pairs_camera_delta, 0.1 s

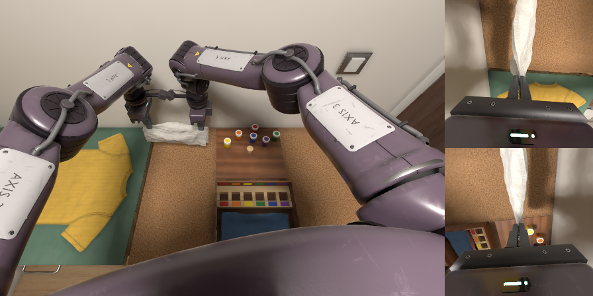R -80 -81 756, -1 54 84, 2 -84 54, 2. L -275 -88 762, -1 54 84, -3 84 -54, 2. Base. Camera 800, 0 -54 -84

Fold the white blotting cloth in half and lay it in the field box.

R: position x=+0 y=+0 z=+0 grip=-2 | L: position x=+0 y=+0 z=+0 grip=-2 | base forward=+0 left=+0 turn_left=+0.0
